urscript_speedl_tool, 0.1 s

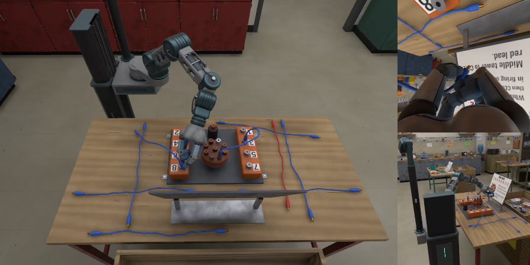R -55 773 458, -31 62 -72, 47 -56 -68, 9, tips 0 -14 159, -15 0 130, 0 14 157, 23 0 97. Base. Camera 990, 0 78 62, 100 0 0

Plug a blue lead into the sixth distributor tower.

speedl(in_tool([0.112, -0.029, -0.155, -0.30, 0.11, -1.06]), a=5)
rq_move(254)
set_thumb([0.000, 0.000, 0.000])
set_index([0.000, 0.000, 0.000])
set_middle([0.000, 0.000, 0.000])
set_ring([0.000, 0.000, 0.000])
set_base([0.000, 0.000, 0.00])
